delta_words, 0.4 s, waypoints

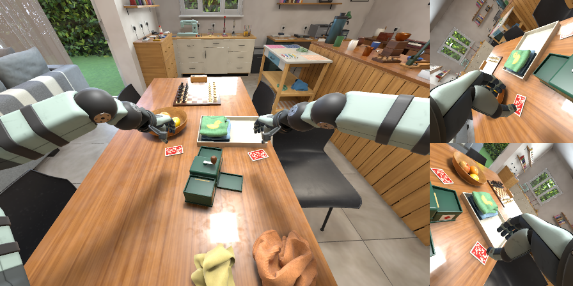R 167 361 436, -5 99 16, -29 -17 94, 38, tips 12 14 104, 17 64 105, 3 64 105, -11 65 102. L -168 361 438, 5 99 16, -28 16 -95, 38, tips 12 -14 105, 17 -64 105, 4 -65 106, -10 -64 102. Base. Head 0 42. Camera 1323, 0 67 74, 100 0 0

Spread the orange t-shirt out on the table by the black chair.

R right 0 open 1t500499500i500500500m500501500r500500500 L right 0 close 1t500500500i500500500m500500500r500500500 B386496500
